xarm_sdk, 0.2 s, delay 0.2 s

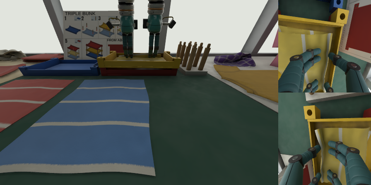R 675 -61 68, 21 0 -98, -98 -1 -21, 19, tips 0 -19 146, 12 17 146, -12 17 146. L 682 49 66, 21 0 -98, 98 0 21, 19, tips 0 19 146, 12 -18 147, -12 -18 147. Base. Head 0 32. Camera 187 0 145, 85 0 -53, 0 -100 0
right.set_servo_cartesian([675.1, -60.7, 68.4, -168.0, -0.1, -89.3])
right.set_gripper_position(125)
right.move_thumb(0.0, -18.5, 145.5)
right.move_index(11.5, 17.1, 146.4)
right.move_middle(-11.5, 17.0, 146.3)
left.set_servo_cartesian([681.6, 49.4, 66.3, 167.8, -0.2, 90.1])
left.set_gripper_position(129)
left.move_thumb(0.0, 18.6, 145.8)
left.move_index(11.5, -17.6, 146.9)
left.move_middle(-11.5, -17.7, 147.0)
base.move(0.0, 0.0, 0.0)
head.move(0.1, 32.0)

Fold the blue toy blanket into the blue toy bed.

right.set_servo_cartesian([670.6, -60.6, 96.7, -168.5, -0.1, -89.2])
right.set_gripper_position(121)
right.move_thumb(0.0, -19.1, 145.6)
right.move_index(11.5, 16.8, 146.3)
right.move_middle(-11.5, 16.6, 146.1)
left.set_servo_cartesian([676.4, 49.8, 94.9, 168.2, -0.2, 90.2])
left.set_gripper_position(126)
left.move_thumb(0.0, 18.5, 146.0)
left.move_index(11.5, -17.6, 146.8)
left.move_middle(-11.5, -17.4, 147.0)
base.move(0.0, -0.2, 0.0)
